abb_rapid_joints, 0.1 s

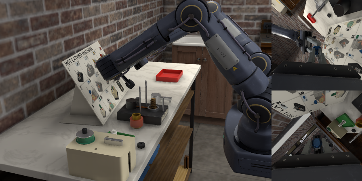R joints 17 46 32 85 55 43 14, 596 16 233, 26 95 -17, -64 4 -77, 34. L joints -16 42 -29 82 82 77 97, 591 39 239, 22 -95 -23, 74 31 -60, 10. Torso joints 511. Base. Camera 132 1123 555, 32 -88 -34, -94 -34 -3
T_ROB_R: MoveAbsJ [16.6,46.1,31.9,84.8,54.5,43.0,13.9], vmax, fine, tool0;
T_ROB_R: g_MoveTo 34.4;
T_ROB_L: MoveAbsJ [-16.5,42.4,-29.3,81.9,82.0,76.8,97.1], vmax, fine, tool0;
T_ROB_L: g_MoveTo 10.2;
Set_torso [511.0];
Set_base [0.0,0.0,0.0];

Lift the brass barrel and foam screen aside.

T_ROB_R: MoveAbsJ [16.4,46.3,31.6,84.2,54.0,43.7,14.4], vmax, fine, tool0;
T_ROB_R: g_MoveTo 46.4;
T_ROB_L: g_MoveTo 0.0;
Set_base [0.1,0.0,0.0];
